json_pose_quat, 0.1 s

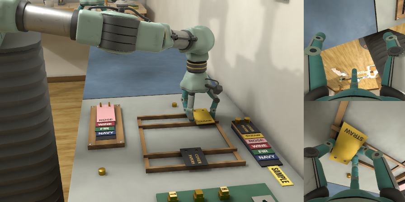R 638 -241 840, 0 0 -100, -98 19 0, 44, tips 0 -58 146, 12 10 147, -13 10 147. L 403 176 1051, 0 0 -100, 0 -100 0, 142, tips 0 82 147, 71 -41 147, -71 -41 147. Base. Camera 228 -1071 1295, 28 87 -40, 95 -31 -1
{"right": {"position": [0.638, -0.241, 0.840], "rotation": [0.001, 0.635, -0.773, 0.000], "gripper": 0.044, "thumb": [0.000, -0.058, 0.146], "index": [0.012, 0.010, 0.147], "middle": [-0.013, 0.010, 0.147]}, "left": {"position": [0.403, 0.176, 1.051], "rotation": [0.000, -1.000, 0.000, 0.001], "gripper": 0.142, "thumb": [0.000, 0.082, 0.147], "index": [0.071, -0.041, 0.147], "middle": [-0.071, -0.041, 0.147]}, "base": [0.000, 0.000, 0.000]}

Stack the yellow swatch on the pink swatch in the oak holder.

{"right": {"position": [0.637, -0.240, 0.857], "gripper": 0.029, "thumb": [0.000, -0.050, 0.146], "index": [0.009, 0.005, 0.145], "middle": [-0.012, 0.007, 0.146]}}
